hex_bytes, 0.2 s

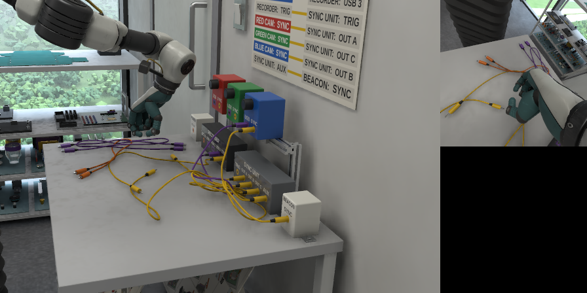R -181 407 1276, 5 95 -30, -80 21 56, 7, tips 18 31 107, 18 63 108, 6 43 74, -10 40 66, -22 39 59. Base. Camera 494, 1 31 95, 100 -3 0

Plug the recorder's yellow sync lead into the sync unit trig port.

8DD7878BB7F77254C6EE3800800800800800800800800800800800800800800800800800800
